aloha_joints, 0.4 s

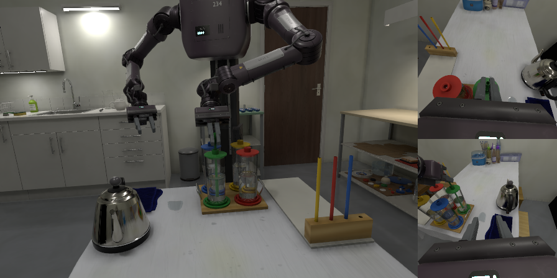R joints -32 56 -17 115 -8 -2 33, 398 -189 239, 65 54 -53, 64 -77 0, 40. L joints 46 32 -93 101 -18 -84 125, 478 95 222, 66 27 -70, 37 -93 0, 7. Torso joints 935. Base. Camera 1196 294 395, -93 -29 -22, -28 96 -4
[0.800, 0.551, -1.615, 1.754, -0.309, -1.466, 2.184, 0.07, -0.554, 0.978, -0.291, 2.008, -0.135, -0.033, 0.574, 0.36, 0.935, 0.000, 0.000, 0.000]

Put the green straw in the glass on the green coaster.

[0.803, 0.548, -1.632, 1.743, -0.300, -1.455, 2.189, 0.07, -0.554, 0.978, -0.291, 2.008, -0.135, -0.032, 0.574, 0.36, 0.935, 0.000, 0.000, 0.000]
